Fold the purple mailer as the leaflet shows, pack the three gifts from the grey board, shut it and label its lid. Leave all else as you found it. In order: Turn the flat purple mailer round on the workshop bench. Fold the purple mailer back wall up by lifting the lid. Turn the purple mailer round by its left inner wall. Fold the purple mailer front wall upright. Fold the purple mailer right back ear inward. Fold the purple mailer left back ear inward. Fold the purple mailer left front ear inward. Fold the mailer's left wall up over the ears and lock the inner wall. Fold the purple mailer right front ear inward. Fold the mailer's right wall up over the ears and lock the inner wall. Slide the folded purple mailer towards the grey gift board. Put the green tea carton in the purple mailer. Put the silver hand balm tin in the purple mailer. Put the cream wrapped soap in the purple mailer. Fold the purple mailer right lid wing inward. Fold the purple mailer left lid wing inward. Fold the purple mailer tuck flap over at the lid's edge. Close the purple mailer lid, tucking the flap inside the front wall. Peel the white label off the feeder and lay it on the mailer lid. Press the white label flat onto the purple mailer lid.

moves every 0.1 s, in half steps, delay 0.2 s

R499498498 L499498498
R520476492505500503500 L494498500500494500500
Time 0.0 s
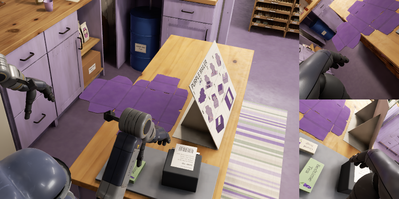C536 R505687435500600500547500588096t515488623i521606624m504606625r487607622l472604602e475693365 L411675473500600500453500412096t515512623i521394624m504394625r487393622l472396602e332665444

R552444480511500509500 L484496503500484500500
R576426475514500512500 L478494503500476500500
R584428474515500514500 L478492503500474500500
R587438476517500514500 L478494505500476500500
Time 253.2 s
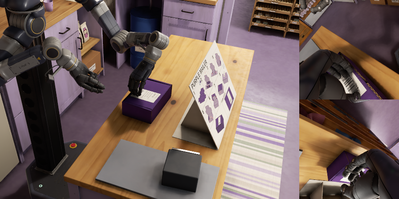C536 R458681515592534482481582554012t515533624i524560625m506560625r490540566l478539559e352670492 L494707553501600505566496575041t515482624i521424625m504427624r487423622l473421609e471683623

L509428510502498499500i500499500m500491502
L524422532500490500500i500502500m500502500
L537438560498484501500i500503500m500506499e531482539
L553452591496478499500m500506499e540480584
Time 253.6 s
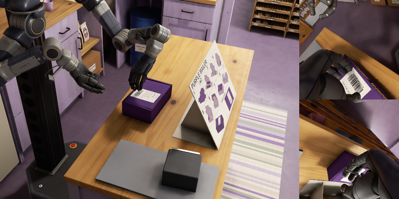C536 R458681514592534482481582554012t515533624i524560625m506560625r490540566l478539559e352670492 L496697554501600506565495576050t515483624i521420625m504416626r487423622l473421609e474681622

L566462614496472499500m500504499e539476616
L570472625496470499500e527470630
L569482631496468501500e511466631
L570490633496466501500e492478609
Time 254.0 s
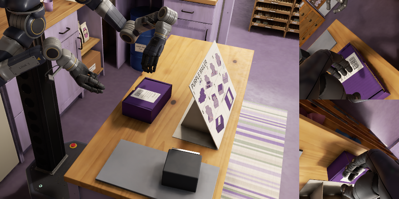C536 R458681514592534482481582554012t515533624i524560625m506560625r490540566l478539559e352670492 L508687575500600503549497587045t515483624i521423625m504423625r487423622l473421609e481677638

L565494624496468499500e486482590
L540496576498480499500e490486555
L512498526
hold
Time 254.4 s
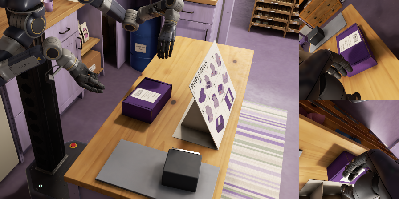C536 R458681515592534482481582554012t515533624i524560625m506560625r490540566l478539559e352670492 L523685602500600499527501596045t515483624i521423625m504423625r487423622l473421609e480671663

hold
hold
hold
hold
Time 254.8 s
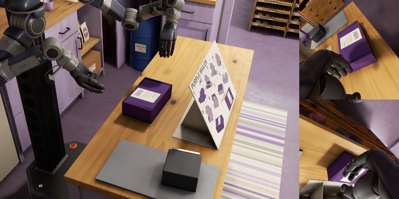C536 R459681514592534482481582554012t515533624i524560625m506560625r490540566l478539559e352670492 L524685603500600500526500596045t515483624i521423625m504423625r487423622l473421609e480671666

hold
hold
hold
hold
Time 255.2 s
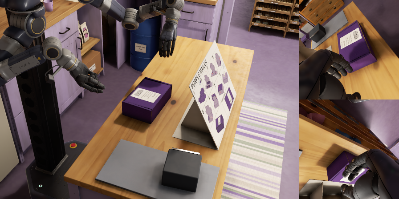C536 R458681515592534482481582554012t515533624i524560625m506560625r490540566l478539559e352670492 L523685603500600500526500596045t515483624i521423625m504423625r487423622l473421609e480671666

hold
hold
hold
hold
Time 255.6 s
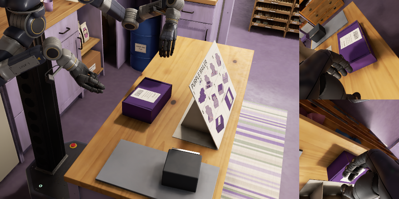C536 R459681515592534482481582554012t515533624i524560625m506560625r490540566l478539559e352670492 L523685603500600500526500596045t515483624i521423625m504423625r487423622l473421609e480671666

hold
